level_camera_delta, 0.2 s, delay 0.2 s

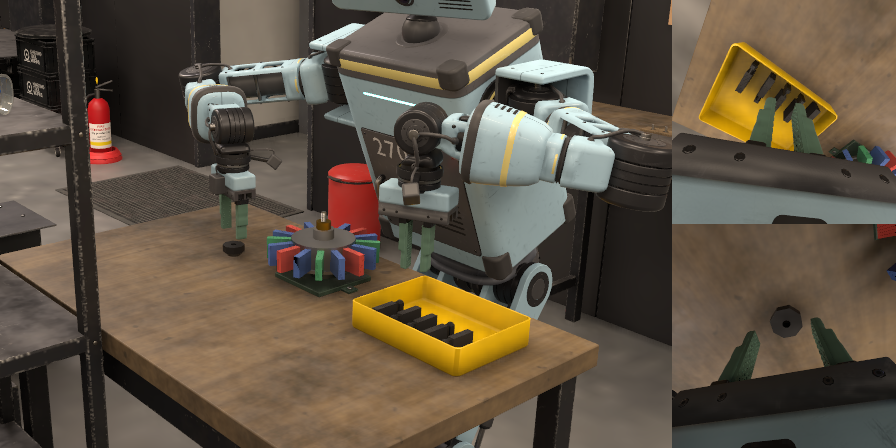R -193 626 1809, -1 100 0, 50 1 -87, 62. L 132 524 1371, 0 100 -1, -90 0 44, 21. Base. Camera 682, 1 32 95, 100 -2 0

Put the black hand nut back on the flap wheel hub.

R500523497500500500500 L500500500
